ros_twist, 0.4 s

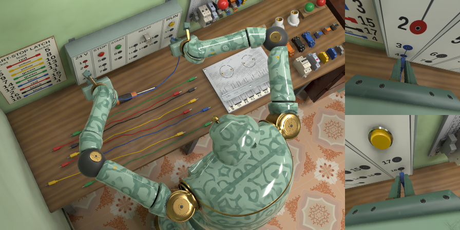R 638 -183 992, 67 -11 -74, -16 -99 1, 11. L 700 191 943, 68 -10 -73, -13 -99 0, 11. Base. Camera 18 493 2606, 21 -27 -94, -60 -79 10

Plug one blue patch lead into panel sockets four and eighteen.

right_twist: {linear: {x: 0.026, y: -0.008, z: -0.003}, angular: {x: -0.01, y: -0.04, z: 0.01}}
right_gripper: {position: 0.000}
left_twist: {linear: {x: 0.026, y: -0.002, z: -0.001}, angular: {x: 0.00, y: -0.02, z: -0.01}}
left_gripper: {position: 0.000}
cmd_vel: {linear: {x: 0.000, y: 0.000}, angular: {z: 0.000}}
